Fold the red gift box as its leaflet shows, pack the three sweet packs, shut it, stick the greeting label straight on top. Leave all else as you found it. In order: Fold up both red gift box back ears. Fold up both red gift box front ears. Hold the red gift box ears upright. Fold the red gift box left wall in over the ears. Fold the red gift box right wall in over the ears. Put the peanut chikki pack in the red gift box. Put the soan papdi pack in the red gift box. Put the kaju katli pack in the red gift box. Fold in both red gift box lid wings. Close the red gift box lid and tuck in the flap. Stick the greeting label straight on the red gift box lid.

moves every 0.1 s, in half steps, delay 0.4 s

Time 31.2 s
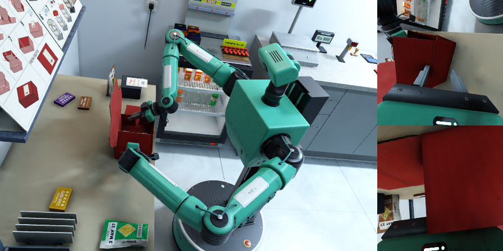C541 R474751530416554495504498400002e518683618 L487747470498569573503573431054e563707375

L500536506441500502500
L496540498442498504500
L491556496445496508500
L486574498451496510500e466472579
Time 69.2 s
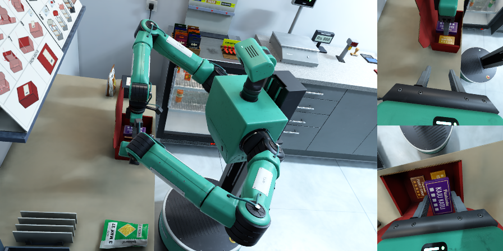C541 R486736492500600499504499400054e483662584 L489715440486582556599514505047e575672359

R502552501
R501532503
R501516503500500500513
R502506501
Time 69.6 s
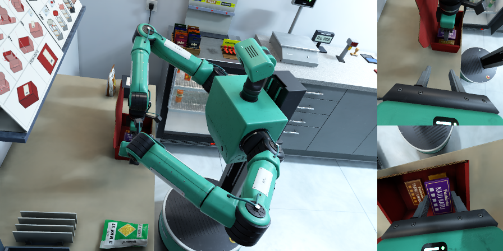C541 R487750492500600500503500400054e481668582 L489715440486582556599514505047e575672359

R502500501
hold
R501492503
R502472501
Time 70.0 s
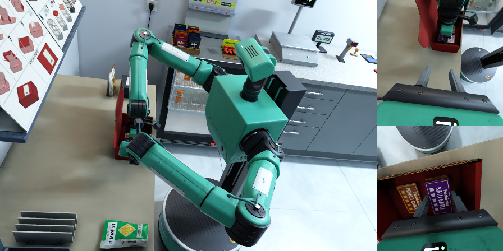C541 R487758492500600500503500400054e479672581 L489715440486582556599514505047e575672359

R502448501
R502420501e515460511
R502410501
R502422501
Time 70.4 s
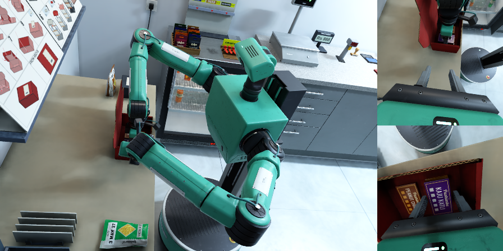C541 R487758492500600500503500400067e479672581 L489715440486582556599514505047e575672359

R501450503
R499476502
hold
hold
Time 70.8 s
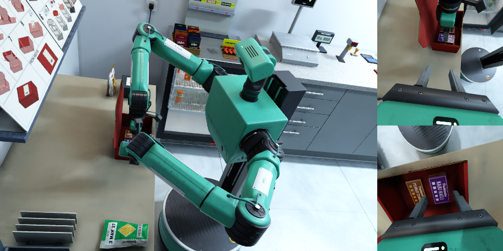C541 R487744492500600499503499400067e482665583 L489715440486582556599514505047e575672359

hold
hold
hold
B495502497
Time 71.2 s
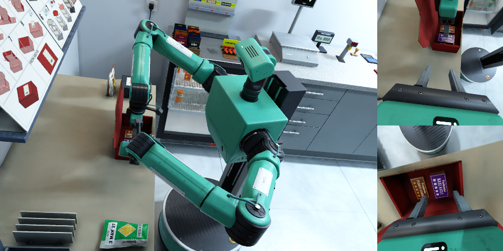C541 R487737492500600500503500400067e483662584 L489715440486582556599514505047e575672359

B483506492
B468511484
B455516478
B448519475
B446519474
B450518476
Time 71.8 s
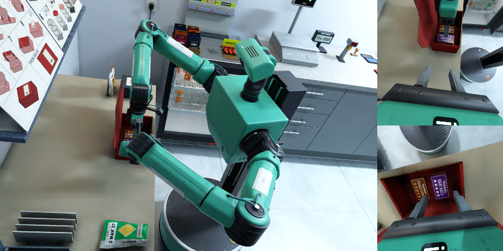C541 R488738493501600500502500400067e487662585 L490716441487582556599513504047e576672359

B460515480
B473510486
hold
hold
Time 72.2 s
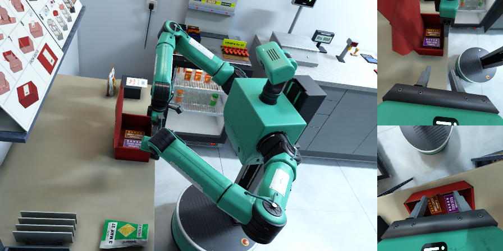C541 R511737502500600500495500400067e514662593 L509714449490582556599514497047e587672361

hold
hold
hold
hold
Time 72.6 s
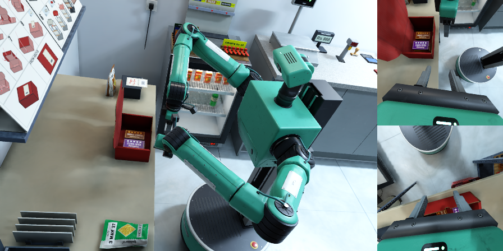C541 R523737505500600500491500400067e530663597 L519715453492582557599514493047e594672363

hold
hold
hold
hold
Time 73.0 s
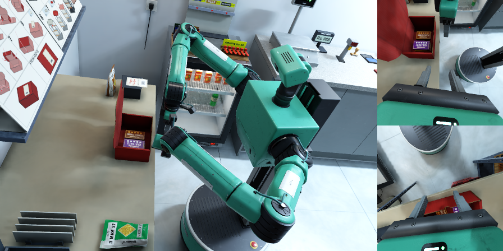C541 R522737506500600500491500400067e530662597 L518715453493582557599513493047e593672362

hold
R488490523494512498497 L486498498
R469482550490528494494 L465498496500498500500
R449472583481544488500 L443498496500496500500
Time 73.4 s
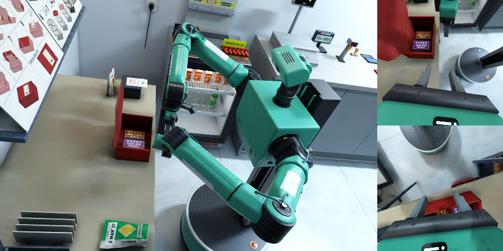C541 R522737506500600500491500400067e530663597 L518715453493582557599513493047e594672362

R436464604477556486497e551532623 L430498497500494500500
R430460614474560485500e563532621 L422498494500494500500
R428458613474562485496e565534606 L421498493499494502500
R427458610476562486500e562536590 L420500495499494502500
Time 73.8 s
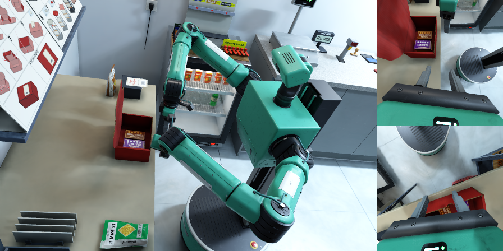C541 R520735510502600496482497402061e532664604 L515715452492582557599514494047e591672364

R424460607476562484496e555534572 L420498500499494502500
R416460595476564484500e543526552 L420498504500494500500
R407460574476564486496e522516526 L421498509500494500500
R388462532474566485500e489504491 L420498511499494502500
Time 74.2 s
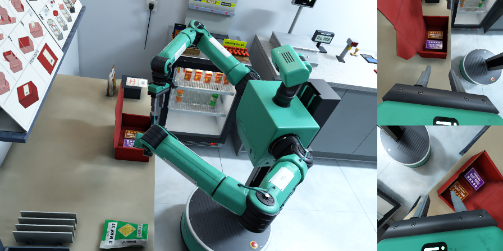C541 R505728532507597476443484420054e545671629 L499715451490582557599513498047e583673370

R377468495474564485500e461496463 L425498510499494502500
R395476477481550488500 L441500508
R429484478488534493500 L462498504501496503500
R467488485494518498500 L486496503
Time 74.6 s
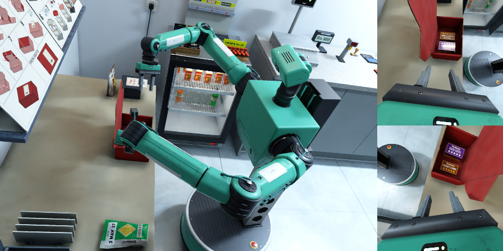C541 R488719552502590456412481457046e555676641 L482715452489582556599513502047e572674380

R494492493497506501500
L504496500500500500500
hold
R502500496 L501500498
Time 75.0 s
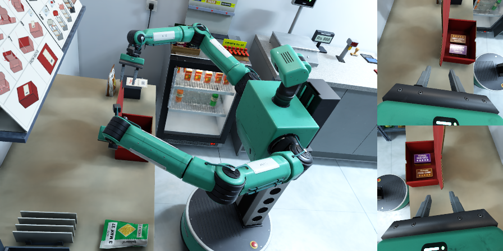C541 R466715551492583444401487495046e548676634 L468715454487582556599513505047e563676391

hold
hold
R506496496 L505498498
R506496496 L506498496
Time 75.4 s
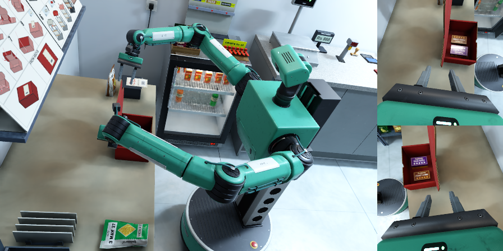C541 R465714551490582444401486498046e548676634 L468715455486582556599514505047e563676391

R504496495
hold
hold
hold
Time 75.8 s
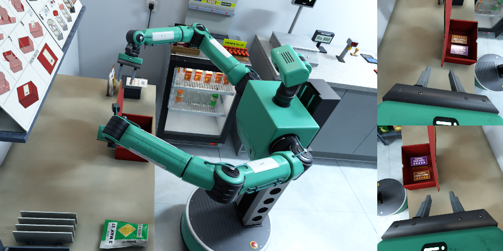C541 R465714550490582444401486498046e548676634 L468715455486582556599514505047e563676391

R502512486500498496500 L504512506500498496500
R501528472500496489490 L507528516500498489489
R503544462502496484500 L505544526501498483500
R503550462502500479482 L501550530501500481475
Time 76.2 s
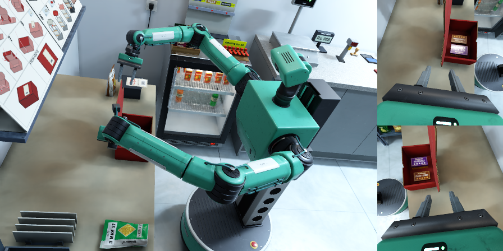C541 R465714550490582444401486498046e548675634 L468715454486582556599514505047e563676391

R506540470501500483500 L501540529502500484500
R505526483500500489482 L505526519501500487482
R506508492 L505510509
hold
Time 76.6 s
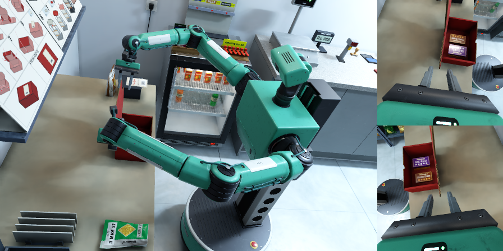C541 R465721544499583444400495495026e544677630 L468722458493583556600505506025e561678394

R502502494
R502502494500502500500 L503504503500498500500
R509500493500516500500e507490505 L509504504500484500500e508488486
R518500492502534501500 L517504505498468499500
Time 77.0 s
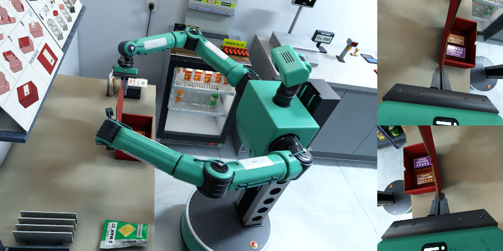C541 R465725541504583444400502496002e540679626 L468726461499583556600497506002e557681399

R532500489501556503500 L530504510497444501500
R540500486503574503500 L541504517497426503500
R543500479501578503500e538450522 L541504521498420504500
R540500475501574503500 L536506523499424502500
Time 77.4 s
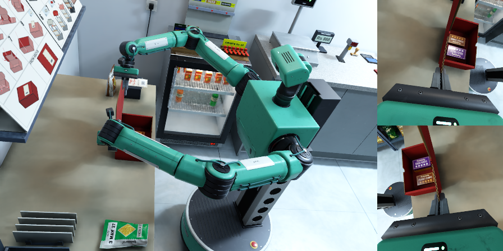C541 R466725541500583444400503503002e541678627 L469726461495583556599497514002e558680397

R535500473501570503500 L529506525497428501500
R529502471501568503500e495454470 L525506530497430501500e516366593
R528502468499566502500e478482465 L522508531499430502500e515352642
R524504467498564504500e461508463 L520510530498432504500
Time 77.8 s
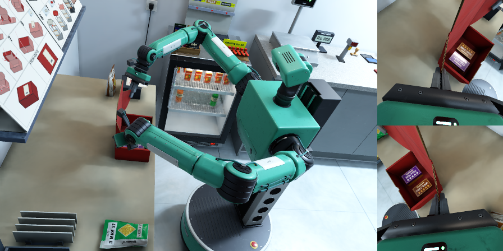C541 R473725539471583452415500553002e550671635 L476726464466583545580499561002e569668387

R520506467498562504500e453508451 L516510528498434504500
R518506466497558507500 L514512523500438506500e509440663
R517508468495552511500 L514514519502446512500e498480610
R517510470494548515500 L513516516503450514500e484506560
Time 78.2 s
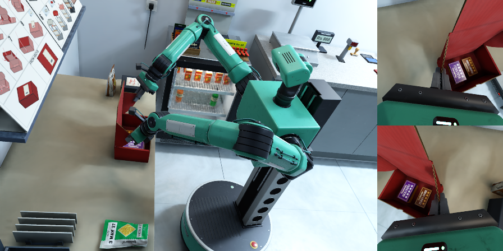C541 R478726534449581473452499588002e551662631 L481726470446581523540500592002e575640403

R516514476494538519500 L514520512501458518500e473522528
R518522488495522528500 L519528506499474528500e466532499
R521528496496508537500 L523534501498488536500e457546474
R523532501498502542500 L523538496497496540500e444564458
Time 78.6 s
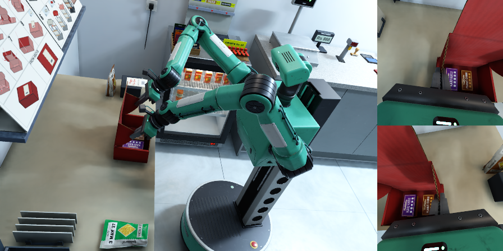C541 R482727529435576494491500600002e542661620 L484728476435576500500500600002e579624437

R521538506501496550500 L521544491491506548500e428594443
R522542509505488556500e470526457 L522546489485512552516e424616439
R517530507504490538500e479508461 L516532492490508535500e449588462
R510510502501496513500e491498479 L509512495495502513500
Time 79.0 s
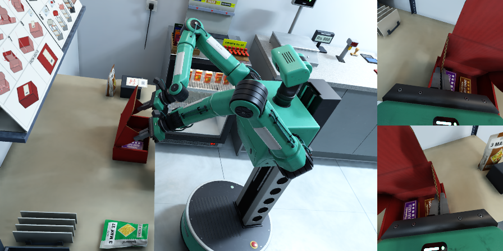C541 R485731526419558502504503600002e537662611 L487732478419558490485496599002e573629437

hold
L512496503
L539488501499502497500e504512458
R501500498 L568474493496506494508e514516417
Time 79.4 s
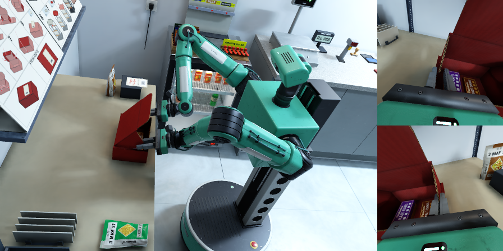C541 R488738527405530497497501600002e531667604 L490740477405531494493497600018e560648427

L573456465486524481500e557482376
L557444439474542468512e605454344
L536440428468552461500e633454338
L520446430467554459509e634448384
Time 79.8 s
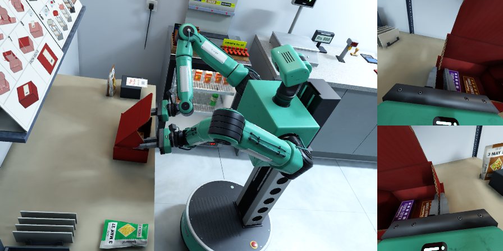C541 R488738528405531497497501600002e531666604 L495738477405531494494499600018e560649424

L506454455475544466500e601436459
L498464484485530479500e557432519
L494476500489520485500
L492480499488518487500
